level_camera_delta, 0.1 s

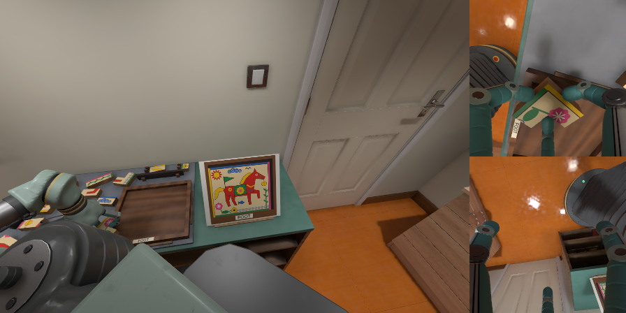R 454 321 -75, 0 100 0, -85 0 52, 142, tips 0 -82 147, 71 41 147, -71 41 147. L -450 581 263, 0 100 0, -83 0 56, 41, tips 0 30 133, 25 -14 132, -24 -14 132. Base. Camera 1419, 0 67 74, 100 0 0

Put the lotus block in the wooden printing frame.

R500500500 L521499499500457500485t500497499i495502498m507504497 B500500500
